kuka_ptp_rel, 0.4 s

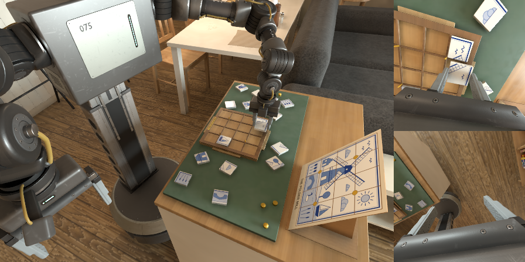R joints 131 43 -129 107 -73 25 148, 498 -359 353, 0 0 -100, 0 -100 0, 110. L joints 75 45 -96 93 -73 -12 64, 501 345 69, 1 0 -100, 96 29 1, 49. Torso joints 759. Base. Camera 788 -327 724, -51 51 -70, 75 66 -7

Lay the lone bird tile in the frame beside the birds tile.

R: PTP_REL {A1 0.01, A2 0.05, A3 -0.02, A4 0.00, A5 0.00, A6 -0.01, A7 -0.05}
L: PTP_REL {A1 -0.42, A2 -0.14, A3 -0.10, A4 1.61, A5 -0.05, A6 -1.06, A7 0.75}
L: GRIP(38.1)
